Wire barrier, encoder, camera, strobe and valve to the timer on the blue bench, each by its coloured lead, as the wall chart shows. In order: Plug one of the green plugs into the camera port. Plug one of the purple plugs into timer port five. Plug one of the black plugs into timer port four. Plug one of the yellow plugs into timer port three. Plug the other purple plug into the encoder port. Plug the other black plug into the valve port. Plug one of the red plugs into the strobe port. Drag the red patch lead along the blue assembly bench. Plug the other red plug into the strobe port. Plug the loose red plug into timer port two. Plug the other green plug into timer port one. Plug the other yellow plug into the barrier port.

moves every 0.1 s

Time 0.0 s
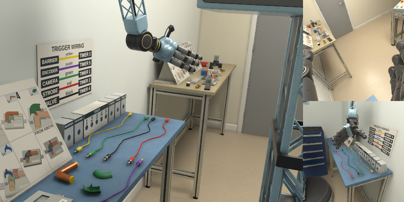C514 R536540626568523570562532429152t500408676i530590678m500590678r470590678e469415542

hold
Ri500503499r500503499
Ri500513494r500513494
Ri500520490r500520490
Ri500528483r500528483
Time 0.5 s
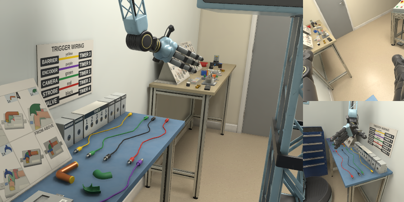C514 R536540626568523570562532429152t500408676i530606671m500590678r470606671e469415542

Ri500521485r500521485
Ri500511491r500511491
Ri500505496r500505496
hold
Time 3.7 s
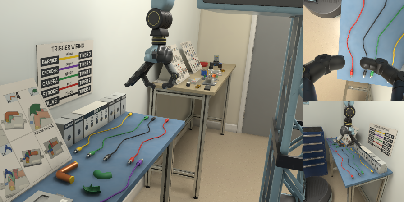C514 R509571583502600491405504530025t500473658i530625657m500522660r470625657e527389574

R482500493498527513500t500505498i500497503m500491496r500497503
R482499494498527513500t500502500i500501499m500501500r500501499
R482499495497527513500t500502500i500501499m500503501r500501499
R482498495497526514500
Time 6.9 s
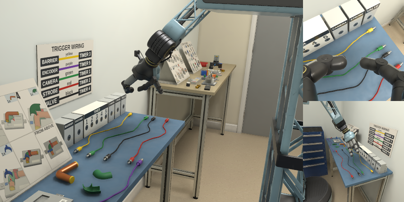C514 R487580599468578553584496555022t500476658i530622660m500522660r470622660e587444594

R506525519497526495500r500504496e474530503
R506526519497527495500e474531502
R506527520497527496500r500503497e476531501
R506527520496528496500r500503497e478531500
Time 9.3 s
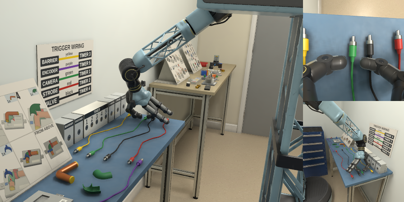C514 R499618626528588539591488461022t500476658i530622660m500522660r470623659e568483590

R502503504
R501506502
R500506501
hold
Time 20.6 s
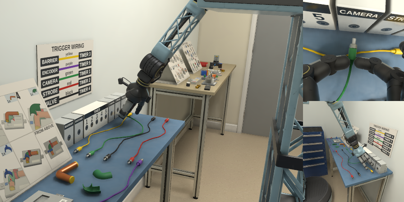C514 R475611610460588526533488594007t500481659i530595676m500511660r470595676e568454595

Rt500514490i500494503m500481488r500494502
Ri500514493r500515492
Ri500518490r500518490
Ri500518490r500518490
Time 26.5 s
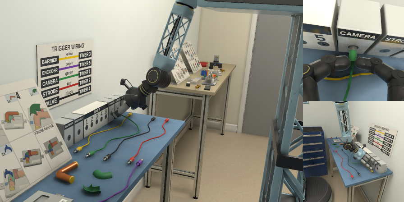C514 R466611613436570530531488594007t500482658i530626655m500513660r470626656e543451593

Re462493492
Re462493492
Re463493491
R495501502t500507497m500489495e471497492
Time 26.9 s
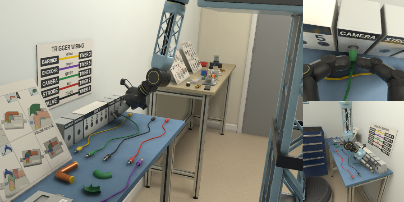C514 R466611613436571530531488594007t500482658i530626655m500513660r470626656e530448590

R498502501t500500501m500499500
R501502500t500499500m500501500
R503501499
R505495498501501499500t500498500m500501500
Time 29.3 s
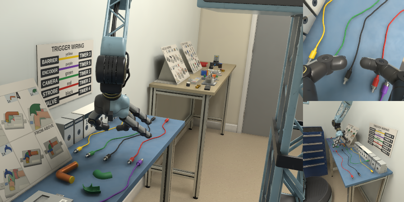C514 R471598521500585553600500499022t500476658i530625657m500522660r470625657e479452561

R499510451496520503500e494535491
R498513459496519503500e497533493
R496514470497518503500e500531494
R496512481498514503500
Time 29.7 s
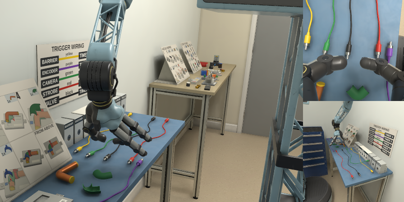C514 R470603504510588547596504472022t500476658i530625657m500522660r470625657e478465557

R498507492
hold
hold
hold
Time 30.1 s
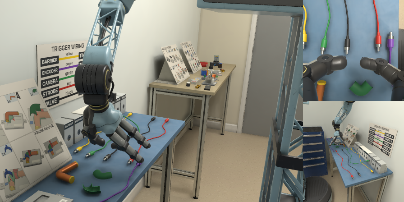C514 R470604502512588546594505466022t500476658i530625657m500522660r470625657e478468557

R499498511501500503500
R498497523502500505500
R498495531502500507500
R497495533502500507500
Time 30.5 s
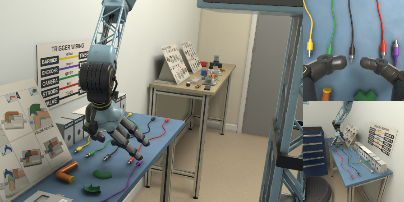C514 R469603509506588548594511467022t500476658i530625657m500522660r470625657e481465561

R497495534503500508500
R497497535503500508500
R498505528502500506500
R499513520502500504500
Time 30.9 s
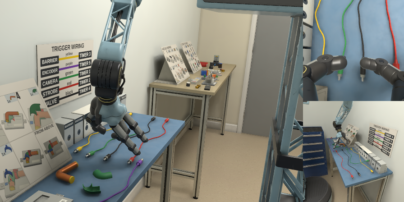C514 R468603523498586550592522467022t500476658i530625657m500522660r470625657e487460567

R498516510
R497514504
R493509502500500501500
R490505503
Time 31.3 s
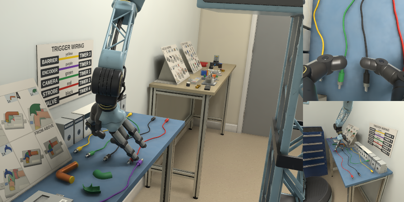C514 R466608525496586551591524467022t500476658i530625657m500522660r470625656e488464566

R485502505e500500500
R484500506e500499500
R489499504
R496500502
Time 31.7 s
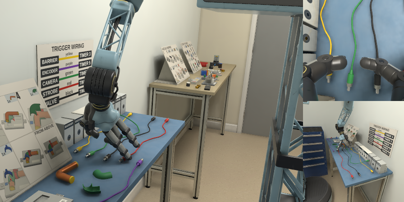C514 R461609528496586551591524467022t500476658i530625657m500522660r470625656e487464566

hold
R500500500
hold
R502495497500500499500
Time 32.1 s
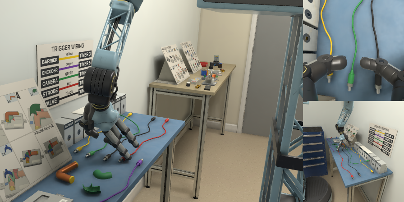C514 R460609528496586551591524467022t500476658i530625657m500522660r470625656e487464566

R508484491499500498500
R514479482498500496500
R521482474498500494500
R526491468497500492500
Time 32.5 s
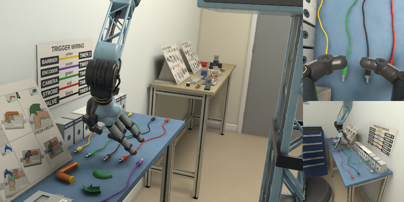C514 R466602521500587549592519467022t500476658i530625657m500522660r470625656e486460566

R529498465497501491500
R530504464497501490500
R529506464497501490500e491522488
R528507465497501491500
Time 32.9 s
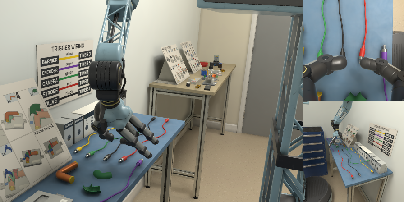C514 R478603507511588546594506466022t500476658i530625657m500522660r470625656e482465562

R528508466497501491500
R527510470497500491500
R525513474497500491500
R521515483497501493500
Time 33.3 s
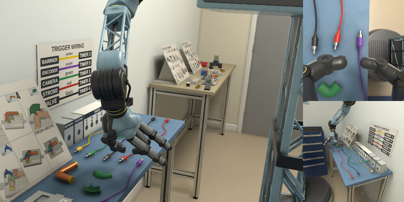C514 R489607495522588542594493465022t500476658i530625657m500522660r470625656e479474556

R514517496497501495500
R506515505
R502509505499500499500e506506504
hold
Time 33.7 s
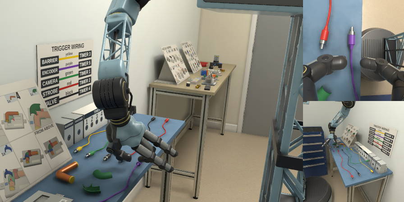C514 R493612494526588540593488465022t500476658i530625657m500522660r470625656e481479556

hold
hold
R501506505500499500500
R503512509
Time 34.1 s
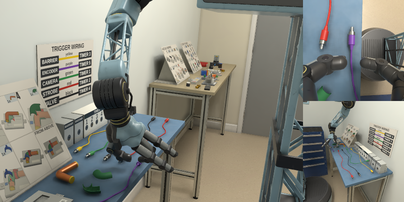C514 R493613495526588540593488465022t500476658i530625657m500522660r470625656e481479557

R505515511500499500500
R504513510
R504508510
R504504510
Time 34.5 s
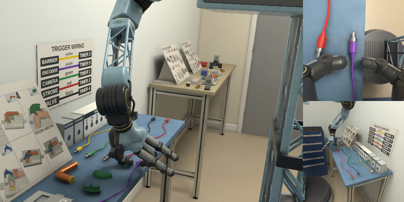C514 R495618499526588541593488466022t500476658i530625657m500522660r470625656e483481558

R503502508
R502502506
R502504504
R501504503
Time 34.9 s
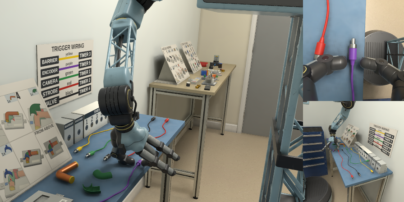C514 R496619502526588540593488466022t500476658i530625657m500522660r470625656e484480559

R501503502
Rt500499501
hold
R501502500500500499500t500498502
hold
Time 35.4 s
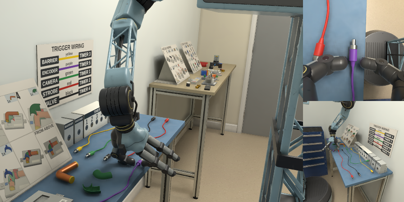C514 R496620502525588540593488466021t500477656i530625657m500522660r470625656e484480559

Rt500498503
Rt500501502m500497500
Rt500503501m500495500
Rt500504501m500495500
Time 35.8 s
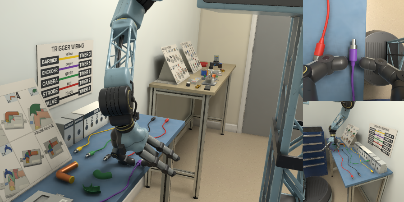C514 R496620502526588540593488466018t500478657i530625657m500520660r470625656e484480559

Rm500495500
Rt500502501m500495500
R501502500t500502501m500495500
Rt500502501m500495500
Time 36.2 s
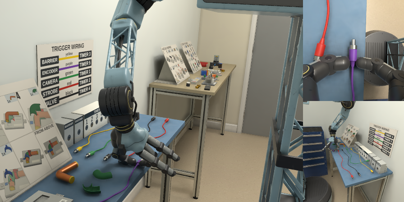C514 R496620502526588540593488466009t500482657i530625657m500514660r470625656e484480559

Rt500498501m500499499
Rt500500499i500497503m500497498r500498502
Rt500501499i500493506m500495497r500493506
R501500500t500502500i500493506r500491508
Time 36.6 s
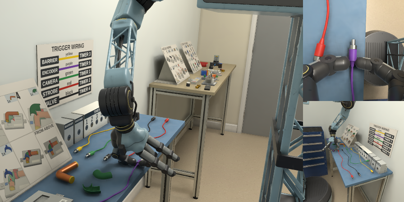C514 R496620502526588540593488466008t500481656i530622659m500513660r470623659e484480559

R501497500i500492506r500491507
R500493500i500492506r500492506
R500490500i500492506m500497499
R500488500i500493504m500498499r500496503
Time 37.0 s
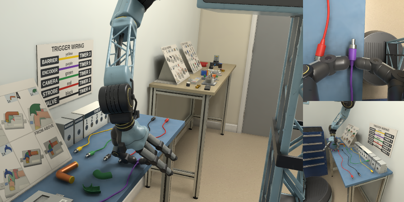C514 R496617502526588540593488466008t500481658i530612667m500512660r470613667e484479560

R500485500i500497502r500498501e503492505
R500485500e502492504
Rr500501499
Rr500499500
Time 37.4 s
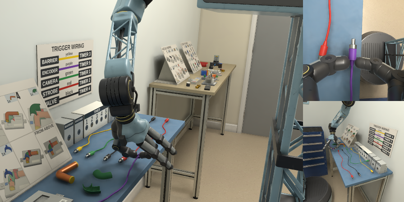C514 R496612502526588540593488466008t500481658i530610669m500512660r470611668e485475561

hold
hold
R503499507
R506497514t500504498i500501499m500495498r500501499
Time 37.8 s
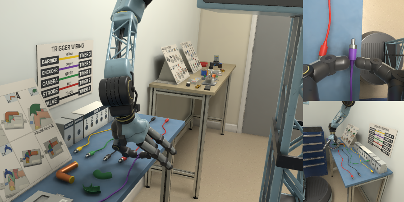C514 R496612503526588540593488466008t500481658i530610669m500512660r470609668e485475562

R508497520t500507496i500499500m500490495r500499501
R508497520t500509495i500496502m500487493r500494504
R508497521i500492505r500493504
R508496521t500510495i500492505m500486493r500492505
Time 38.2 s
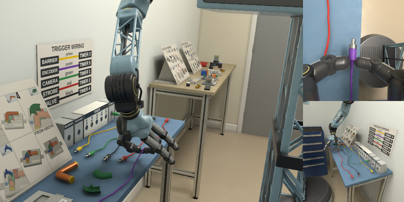C514 R499611511526588540593488466007t500482658i530606671m500512660r470605671e489470567

R509496522i500492505r500491504
R510496523r500493504e516490513
R510496525r500495502
R510496525
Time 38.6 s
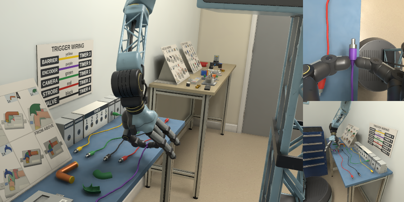C514 R503610520526588540593488466007t500482658i530598675m500513661r470597675e496465572

R511496526
R510496526
R506498517
R503499507
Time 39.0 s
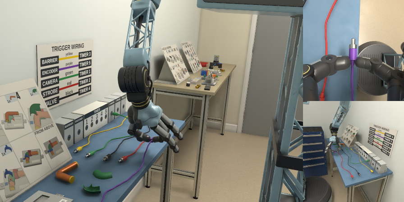C514 R506608530526588540593488466007t500483658i530598675m500513661r470595676e501460577

Rt500510494m500484490r500499501
Rt500509494m500485491
hold
R502500507
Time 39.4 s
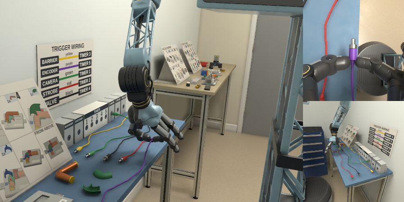C514 R507608530526588540593488466007t500482658i530598675m500513661r470595676e501460577

R504499517500499500500
R506499527
R508499531500499500500e519486512
R509499534500499500500
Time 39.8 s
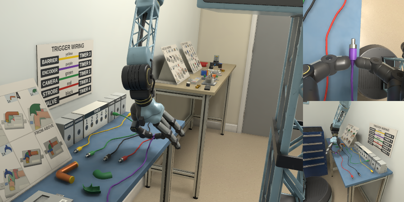C514 R509608539526588541594488467007t500482658i530598675m500513661r470594677e506455580

R509499534500498500500
R509498535
R509498536500498500500
R509499538
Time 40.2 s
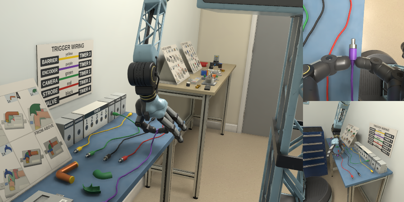C514 R512608553525588541594487470007t500483658i530598675m500513661r470594677e513449584

R510499540500498500500
R510498541500497500500e522483509
R509497543500496500500
R509497544500495501500t500510494m500484491
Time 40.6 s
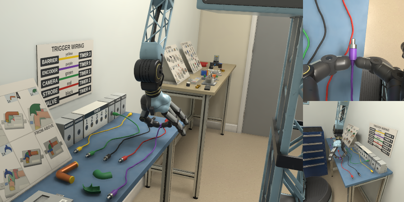C514 R516607570524588542596487473007t500483658i530598675m500513661r470594677e521442587

R507496546500494501500
R507496546500492500500
R505495546501490500500t500512492m500481488
R504495546501488500500t500513491m500478486
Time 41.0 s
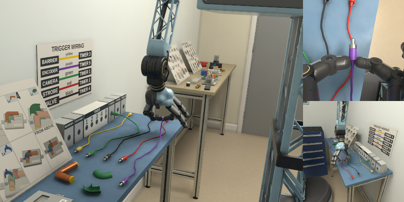C514 R518606589518588544598488484007t500483658i530598675m500513661r470594677e527435589

R503494545500487500500t500515490m500476483
R500493545500485500500t500517489m500473481
R497492543500482500500t500519488m500471479
R489491537500478501500
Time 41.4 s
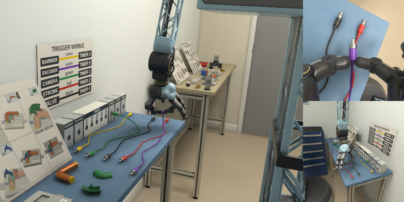C514 R518603607509588547599487505007t500483658i530598675m500513661r470594677e531429589

R481491527500475501500t500520487m500469478
R473492514500473501500
R467492501500471500500
R463493491500471500500
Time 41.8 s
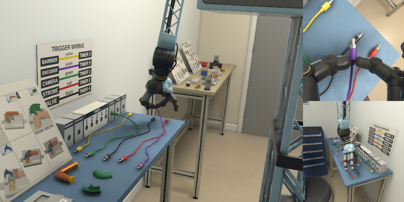C514 R508600614491588547591487541007t500483658i530598675m500513662r470594677e533425589

R460495484500471501500
R459498480500472501500
R460502478500473501500
R461507476499475500500
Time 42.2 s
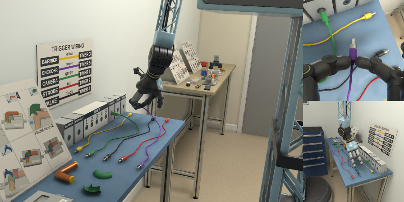C514 R491599607474588540568487572007t500483658i530598675m500513662r470594677e530424588

R464512474499477500500
R467515475499480500500
R469518480499482500500
R471519488499485500500
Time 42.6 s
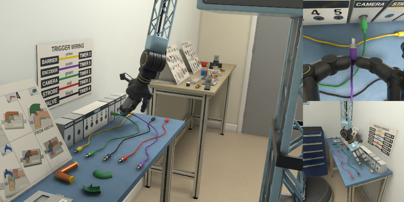C514 R477605598464588531544487589006t500483658i530598675m500513662r470594677e524430587

R476520496499488500500
R483515502500493501500
R492508503500497501500
hold
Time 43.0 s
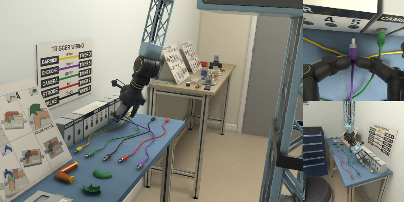C514 R470611597461588526533488593006t500483658i530598675m500513662r470594677e522437587

Rt500516489i500499500m500473481r500498500
Rt500513491i500497501m500477485r500495502
Rt500511492i500509494m500480487r500508496
Ri500517490r500518491
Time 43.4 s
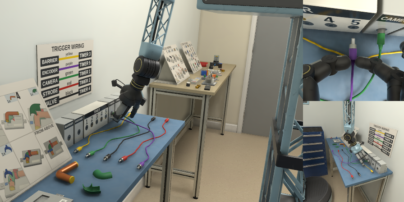C514 R470611597461588526533488593007t500483658i530598675m500513662r470593677e523437587

Ri500517489r500518490
Ri500517488r500517489
Rt500512493i500514489r500516488
Rr500513490
